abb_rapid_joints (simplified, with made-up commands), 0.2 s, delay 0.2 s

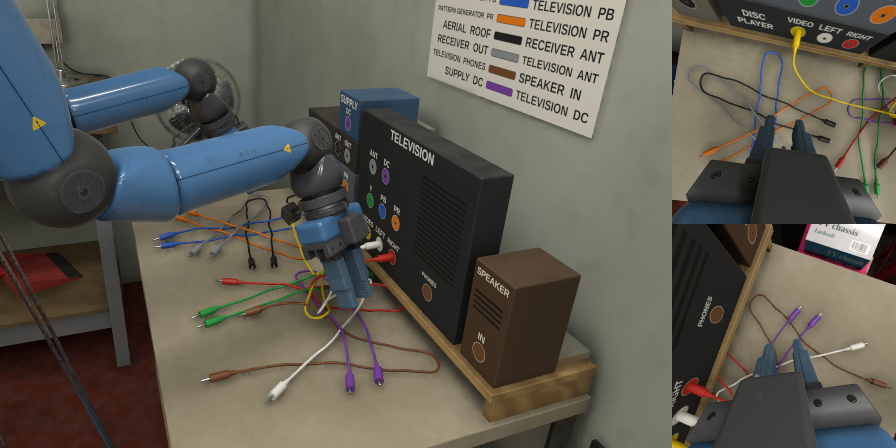R joints -23 14 78 -26 -88 82, 537 -124 879, 23 -37 -90, -86 -52 0, 27. L joints 11 -6 106 5 -76 -12, 489 277 904, 42 0 -91, -1 -100 0, 27. Torso joints 785. Base. Camera 235 -730 1308, 36 83 -43, 92 -38 5
T_ROB_R: MoveAbsJ [-23.3,14.0,77.9,-25.7,-88.1,82.3], v10, fine, tool0;
T_ROB_R: g_MoveTo 26.6;
T_ROB_L: MoveAbsJ [11.1,-5.6,106.0,5.0,-75.9,-11.6], v10, fine, tool0;
T_ROB_L: g_MoveTo 27.3;
Set_torso [785.4];
Set_base [0.0,0.0,0.0];

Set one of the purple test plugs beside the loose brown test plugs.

T_ROB_R: MoveAbsJ [-16.3,15.7,73.1,-21.0,-94.4,105.8], v200, fine, tool0;
T_ROB_L: MoveAbsJ [11.1,-5.7,106.2,4.9,-75.9,-11.6], v10, fine, tool0;
